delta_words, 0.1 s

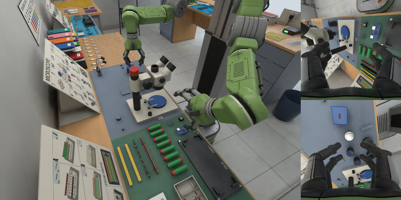R -93 491 823, 1 100 0, 99 -1 11, 46, tips 18 -31 146, 18 31 147, -18 31 147, -18 -31 147. L 131 434 396, -30 71 64, 30 71 -64, 108, tips 19 62 147, 18 -62 147, -18 -62 147, -18 62 147. Base. Camera 614, 0 70 72, 100 0 0

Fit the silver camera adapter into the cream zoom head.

R left 2 down 40 away 3 ccw 3 close 1t500500500i500500500m500500500r500500500 L right 0 close 1t499500500i500500500m500500500r500500500 B500500500
